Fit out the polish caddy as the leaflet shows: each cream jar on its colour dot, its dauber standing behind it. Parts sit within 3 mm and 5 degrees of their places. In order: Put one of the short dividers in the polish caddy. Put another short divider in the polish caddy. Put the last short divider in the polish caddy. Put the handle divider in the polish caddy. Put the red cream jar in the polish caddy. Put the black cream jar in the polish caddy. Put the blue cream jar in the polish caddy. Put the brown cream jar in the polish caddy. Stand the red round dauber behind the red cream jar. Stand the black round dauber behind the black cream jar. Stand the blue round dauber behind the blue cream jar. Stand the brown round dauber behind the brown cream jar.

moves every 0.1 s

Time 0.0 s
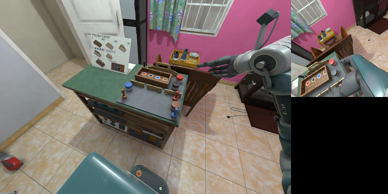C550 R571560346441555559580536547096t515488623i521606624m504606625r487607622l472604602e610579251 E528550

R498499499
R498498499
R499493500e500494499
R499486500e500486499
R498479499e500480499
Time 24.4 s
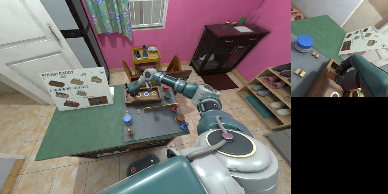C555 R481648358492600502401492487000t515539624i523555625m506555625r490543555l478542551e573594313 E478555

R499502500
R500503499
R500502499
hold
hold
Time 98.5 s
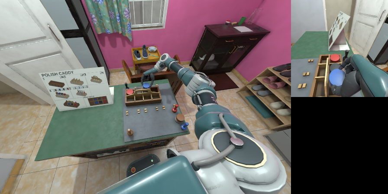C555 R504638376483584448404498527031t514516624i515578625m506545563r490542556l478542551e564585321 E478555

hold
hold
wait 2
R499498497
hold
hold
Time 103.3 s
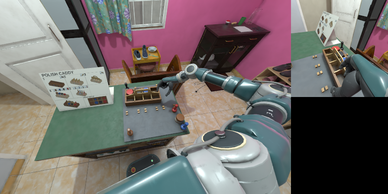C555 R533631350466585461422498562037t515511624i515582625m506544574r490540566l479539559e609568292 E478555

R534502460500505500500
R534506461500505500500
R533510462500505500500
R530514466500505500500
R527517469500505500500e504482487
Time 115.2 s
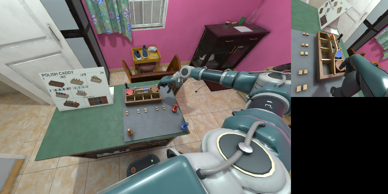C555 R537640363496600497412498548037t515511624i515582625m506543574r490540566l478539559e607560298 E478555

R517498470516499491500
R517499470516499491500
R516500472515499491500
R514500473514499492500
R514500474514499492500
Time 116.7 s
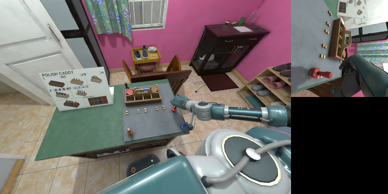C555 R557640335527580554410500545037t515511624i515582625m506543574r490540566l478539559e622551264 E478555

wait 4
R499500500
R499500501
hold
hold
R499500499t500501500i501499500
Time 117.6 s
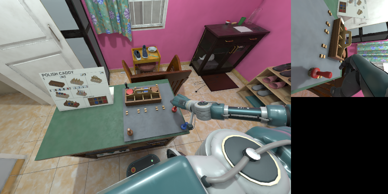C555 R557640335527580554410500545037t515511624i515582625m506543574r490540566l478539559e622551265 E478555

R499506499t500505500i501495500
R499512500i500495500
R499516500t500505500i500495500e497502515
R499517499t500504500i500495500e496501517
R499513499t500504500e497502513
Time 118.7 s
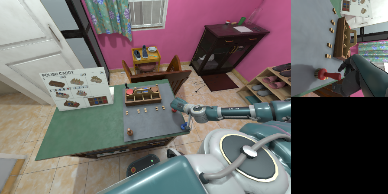C555 R557649335527580554410500545022t515521624i515572625m506543574r490540566l478539559e620552273 E478555

Rt500505500i500495500
Rt500505500i500495500
Rt500505500i500495500
Rt500504500i500495500
R499500499t500504500i500495500
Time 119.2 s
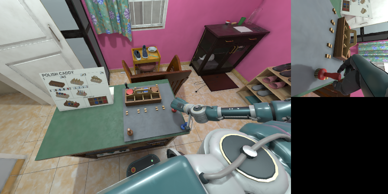C555 R557649335527580554410500545012t515528624i515565626m506543574r490540566l478539559e620552273 E478555

Rt500504500i500495500
Rt500504500i500495500
Rt500504500
Rt500503499i500496499
Rt500507498i501492497m500500497r500500498l501500498
Rt501508497i502491497r500500497
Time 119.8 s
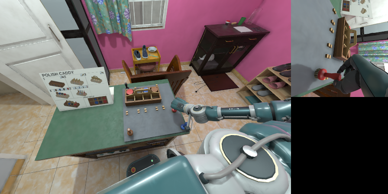C555 R557649335527580554410500545007t515530625i515561626m506543573r490540565l479539559e620553273 E478555

R499498499t501511497i502490497m500500497l501500497
R499493499m500500497r500500497
R496487500500499500500m500500497r500500497l500500498
R482479503500495500500i501490497m500500497l500500498
R468472506500491500500m500500497r500500497l500500498
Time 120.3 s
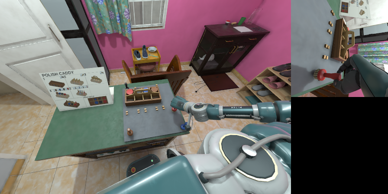C555 R554644336525580555409500542006t515531624i516561625m506544568r490540561l479540555e620551272 E478555

R458469509500488500500t501511497m500500497l500501498
R455469510500487500500m500500497r500501497l500501498
R453473510500487500500
R452478511501487500500m500501498l500501498
R450484512501487500500m500501498r500501499
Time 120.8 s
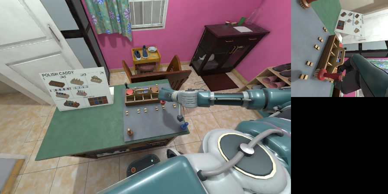C555 R530629342512580559402500520007t515531624i516561625m506544564r490541557l478541552e616554282 E478555

R448489511500487500500
R447494511500487500500
R446498512500487501500r499501499
R447500512500488501500e466505541
R447499511500488500500e463503539
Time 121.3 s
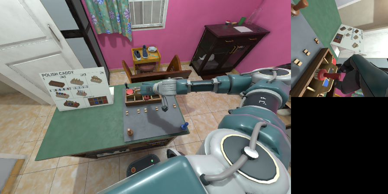C555 R501626349497580560400500496007t515531624i516561625m506545563r490542556l478541551e601559305 E478555

R448500511501488500500e463501535
R448502510501488501500
R453504510500488500500
R460507508500490500500
R476509504
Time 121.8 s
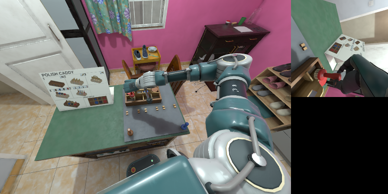C555 R475628355485580558403500474007t515531624i516561625m506545563r490542556l478541551e580559322 E478555

R493510500500498501500
R501506498
hold
hold
hold
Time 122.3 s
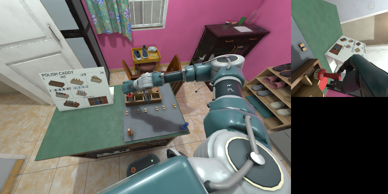C555 R473631355483580558404500473007t515531624i516561625m506545563r490542556l478541551e578561322 E478555

hold
hold
hold
hold
R499499498500500499500
hold
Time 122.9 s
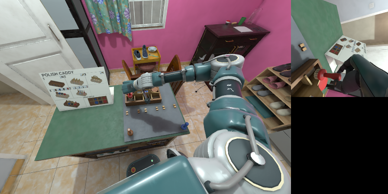C555 R473631355484580558404500473007t515531624i516561625m506545563r490542556l478541551e578561322 E478555

hold
R500500498
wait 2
R499502497501500501500
R499504497501500502500
R500507497
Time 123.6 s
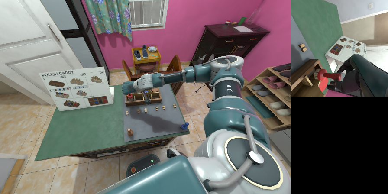C555 R473632355483579558404499473007t515531624i516561625m506545563r490542556l478541551e579562322 E478555

R500509498
R499512498
R499515499
R499518499
R499518498
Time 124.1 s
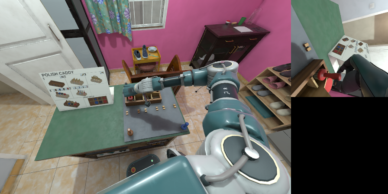C555 R473639355483579558404499473007t515531624i516561625m506545563r490542556l478541551e578567322 E478555

R500514498
R500510498
R500506498
R499505498
hold
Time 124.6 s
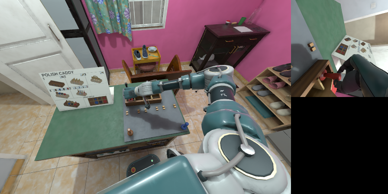C555 R473645354482579558404499473007t515531624i516561625m506545563r490542556l478541551e577571321 E478555

hold
R500500499
hold
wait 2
R499499499501500499500
R499498499t502511497r500501500
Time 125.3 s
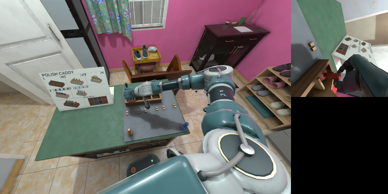C555 R473645355483579559404500473007t515531624i516561625m506545563r490542556l478541551e577572321 E478555

R499499499501500500500
R499501499
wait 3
Rt501505499i501495499
Rt501500500i500499500
Rt500499500i500501500
Rt500498500i500501500
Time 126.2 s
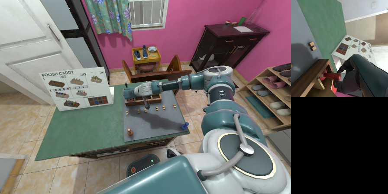C555 R472645355483579559404499473009t515529624i515562626m506545563r490543556l478541551e577572321 E478555

Rt500498500i500502500
Rt500497500i499503500
Rt500493500i499508500m500499504r500499502l500499501
Rt500495500r500498506l501498505
Rm500499508r500499505
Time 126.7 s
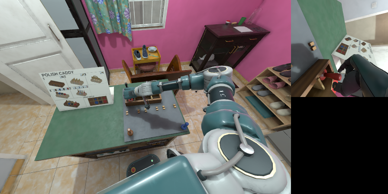C555 R472645355483579559404499473019t515523624i515570626m506544566r490541560l478540554e577572321 E478555

Rt500499500r500499503l500499503
Rm500501504r500500502l500500502
Rm500500502r500500502
R499497498m500500502r500500502l501500502
R500492497m500500502r500500502
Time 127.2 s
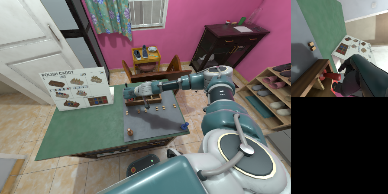C555 R472644355483579559404499473020t515523624i515571626m507543572r490541564l479539558e577572321 E478555

R500487497m500500502r500500502l500500502
R500483497l500500502
R496485507501501500500r500499501
R491493524502502500500r500499501
R486499537503503500500
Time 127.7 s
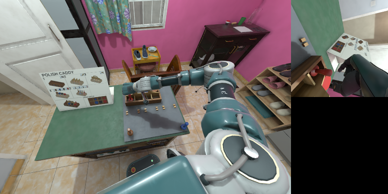C555 R470638362484577561403500475020t515523624i515571626m507543574r490540566l478539560e575568323 E478555

R484500542503503500500
R484500542503504500500
R485501541504504501500
R487503535504503501500
R490503527
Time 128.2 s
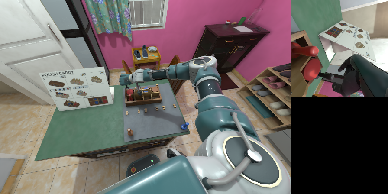C555 R463640383487574566402500481020t515523624i515571626m507543574r490540566l478539560e561566328 E478555

R493501516502501500500
R497500506501501500500
hold
hold
hold
hold
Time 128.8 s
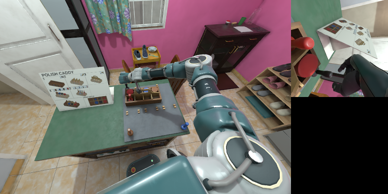C555 R462640387488574567402500482020t515523624i515571626m507543574r490540566l478539560e557566329 E478555

R499505499t500498500i500501500
R498512498i500502500
R498517498
R499516498
R500513498
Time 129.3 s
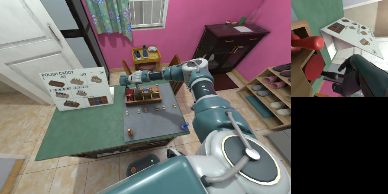C555 R461646387488574567402500482023t515521624i515573626m507543574r490540566l478539560e556570329 E478555

R499508498
hold
hold
hold
Rt500503500i500495500
Rt500506500i500493500
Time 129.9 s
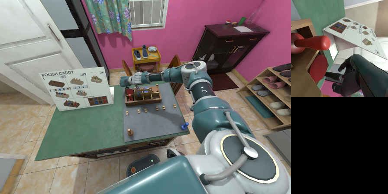C555 R461648387488574567402500482022t515521624i515573626m507543574r490540566l478539560e555572328 E478555

Ri500492499
Rt500505500i501492499
Rt500504500i501493500
Rt500504500
Rt500504500i500495500
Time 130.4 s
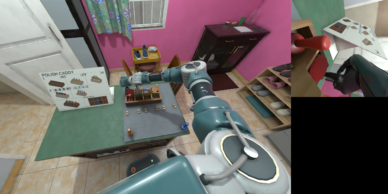C555 R461648387488574567402500482009t515529625i516562626m507543574r490540566l478539560e555572328 E478555

R500500498t500501499i500497499
Rt500505499i501493498m500500499r500500499l500500499
Rt501509498i502491497m500500497r500500497l501500497
R500499498
R500494498t501510497i501490497m500500497r500500497l501501497
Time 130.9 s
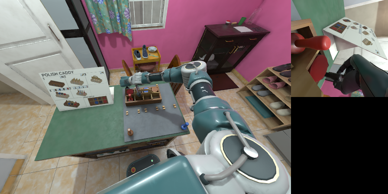C555 R461649387488574567402500482007t515529624i516560625m507543572r490540564l479539557e555572328 E478555

R499486498t501510497m500500497r500500497l501500497
R499471498m500500497l501500498
R499458498m500500497r500500497l500500498e505465505
R499451498t501510498m500500497l500500498e503458505
R500450498m500500497r500501497l500500498e503456503
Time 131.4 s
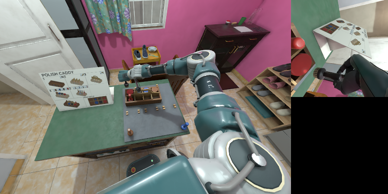C555 R461632387488573567402500482007t515530624i516560625m507544567r490540559l479540554e558559330 E478555

R501450497
R503450494t501511497i502490497m500500497r500501498l500501498
R510454486e517465493
R517461478e527475489
R525474470m500501499r499501499l500501499e535488486
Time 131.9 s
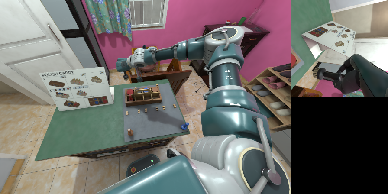C555 R466607382488573567402500481007t515530624i516560626m507544564r490541557l479540551e567541327 E478555

R530486464e540497483
R532496462e541504481
R532502462t501510497r500502499l500501500e540508479
R530512464
R527523467
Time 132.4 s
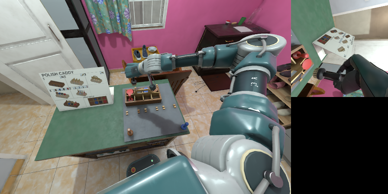C555 R483605363488573567402500481007t515530624i516560626m507545563r490543556l478542551e588544317 E478555

R519536476
R511544485
R505544493
R501538497
R499527498
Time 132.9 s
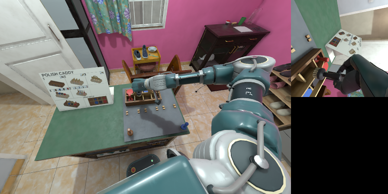C555 R489626357488573567402500482007t515530624i516560626m507545563r490543556l478542551e592557314 E478555

R500516498
R500506498
hold
hold
hold
hold
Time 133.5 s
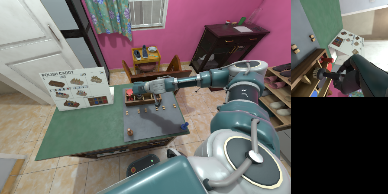C555 R489631356488573567402500482007t515530624i516560626m507545563r490543556l478542551e592560314 E478555

R498503499501500501500
R497506499503500503500
R498508499
R500509499
R499512499
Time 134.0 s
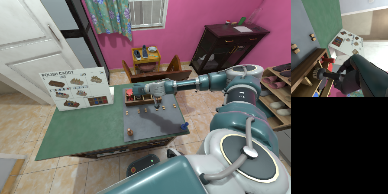C555 R489634357486571569402498482007t515530624i516560626m507545563r490543556l478542551e592565313 E478555

R499516498
R500518498
R500518499
R500514498
R499509498
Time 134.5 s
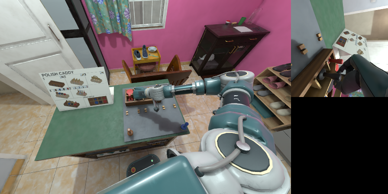C555 R489643357486571569402498482007t515530624i516560626m507545563r490543556l478542551e590571312 E478555

R499506498
R499505499
hold
hold
hold
Rt501505499i500494498
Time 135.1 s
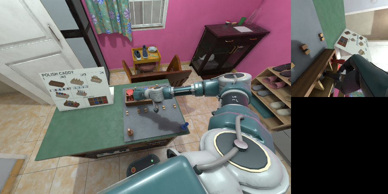C555 R488645357486571569402498482008t515530624i516560626m507545563r490543556l478542551e590573312 E478555

Rt501500500i500499500
Rt500499500i500501500
Rt500499500i500502500
Rt500498500i500502500
Rt500497500i500503500
Rt500492500i500509500m500500503r500498504l501498502
Rt500495500m500500505l500499503
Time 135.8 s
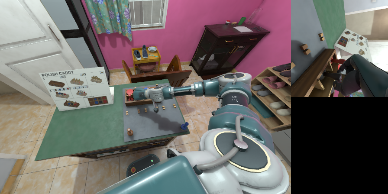C555 R489645357486571569402498482015t515525624i516566626m507545564r490543556l478542551e590573312 E478555

Rm499500506r500498507l501498506
Ri499502500m499500506r500500504l500499504
Rm500500505r500500504
Rm500500502r500500502l500500502
R500497498m500500502r500500502
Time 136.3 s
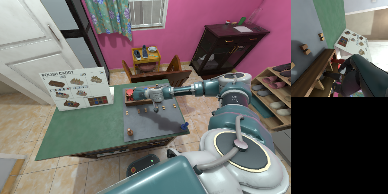C555 R489645357486571569402498482021t515522624i515572626m506544572r490541564l478540557e590573312 E478555

R500492497r500500502
R500486497m500500502l501500501e502488502
R499482497r500499501
R508484491500501500500m500499501
R524489480499503500500l500499501
